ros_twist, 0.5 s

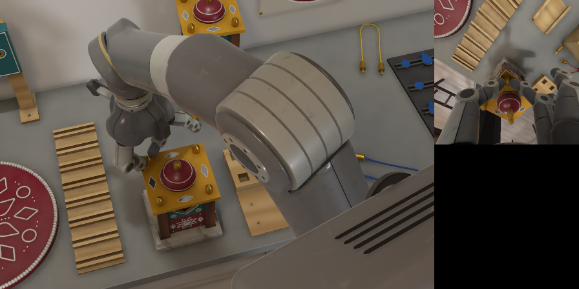R 527 127 995, 3 -5 -100, 39 -92 5, 7, tips 0 -15 175, 30 97 175, 0 15 177, -30 103 173. Base. Camera -81 334 1931, 50 -29 -82, -49 -87 1

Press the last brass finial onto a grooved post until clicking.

twist: {linear: {x: 0.000, y: 0.000, z: -0.001}, angular: {x: 0.00, y: 0.00, z: 0.00}}
gripper: {position: 0.000}
thumb: {thumb_x: 0.000, thumb_y: 0.026, thumb_z: -0.013}
index: {index_x: 0.000, index_y: -0.002, index_z: 0.000}
middle: {middle_x: 0.000, middle_y: -0.036, middle_z: -0.020}
ring: {ring_x: 0.000, ring_y: -0.008, ring_z: 0.003}
cmd_vel: {linear: {x: 0.000, y: 0.000}, angular: {z: 0.000}}
